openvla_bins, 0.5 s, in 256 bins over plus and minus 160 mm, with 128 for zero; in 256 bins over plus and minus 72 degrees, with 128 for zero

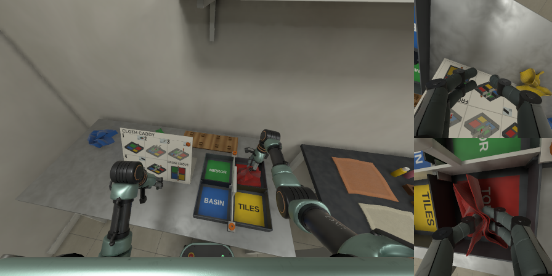R 255 178 813, -22 78 59, 16 -57 81, 0, tips 0 -9 145, 12 7 146, -12 8 146. L -247 221 636, 0 49 87, -98 15 -8, 20, tips 0 19 146, 12 -18 146, -12 -18 146. Base. Head 0 49. Camera 1610, 0 -66 -75

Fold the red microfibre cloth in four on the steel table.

130 134 150 129 128 128 0 128 128 128 128 128 128 128 128 128 128 128 128 128 128 128 40 128 128 128 128 128 128 128 128 128 128 128 128 128 128
